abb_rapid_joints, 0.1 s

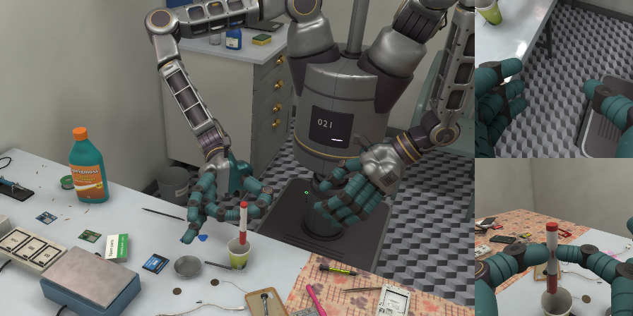R joints 56 79 41 110 104 37 -119, 788 -44 174, 75 66 -2, 66 -75 0, 7, tips 0 -21 208, 37 125 232, 0 15 210, -37 138 227. L joints 0 46 -27 132 -85 -45 88, 528 106 104, 26 -65 -71, -93 -37 -1, 96, tips 0 63 232, 37 -61 235, 0 -61 235, -37 -61 235. Torso joints 121. Camera 1512 293 873, -75 -37 -55, -45 89 1
T_ROB_R: MoveAbsJ [56.1,78.9,40.6,110.3,104.4,37.2,-119.4], vmax, fine, tool0;
T_ROB_R: g_MoveTo 7.4;
T_ROB_R: Set_thumb [0.0,-21.1,207.9];
T_ROB_R: Set_index [36.8,124.6,231.8];
T_ROB_R: Set_middle [0.0,14.6,210.5];
T_ROB_R: Set_ring [-36.8,138.3,226.7];
T_ROB_L: MoveAbsJ [0.1,45.5,-27.0,132.1,-85.3,-44.8,87.7], vmax, fine, tool0;
T_ROB_L: g_MoveTo 96.1;
T_ROB_L: Set_thumb [0.0,63.2,231.5];
T_ROB_L: Set_index [36.8,-61.0,234.8];
T_ROB_L: Set_middle [0.0,-61.2,234.5];
T_ROB_L: Set_ring [-36.8,-60.7,234.6];
Set_torso [121.2];

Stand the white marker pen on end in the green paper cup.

T_ROB_R: MoveAbsJ [56.0,78.7,40.5,110.0,103.9,36.8,-118.6], vmax, fine, tool0;
T_ROB_R: g_MoveTo 0.0;
T_ROB_R: Set_thumb [0.0,-17.1,206.0];
T_ROB_R: Set_index [36.9,125.0,231.8];
T_ROB_R: Set_middle [0.0,6.6,206.4];
T_ROB_R: Set_ring [-36.9,142.4,223.4];
T_ROB_L: MoveAbsJ [0.1,45.5,-27.0,132.1,-85.4,-44.8,87.7], vmax, fine, tool0;
T_ROB_L: g_MoveTo 96.6;
T_ROB_L: Set_thumb [0.0,63.0,231.5];
T_ROB_L: Set_index [36.9,-61.4,234.8];
T_ROB_L: Set_middle [0.0,-61.6,234.6];
T_ROB_L: Set_ring [-36.9,-61.0,234.6];
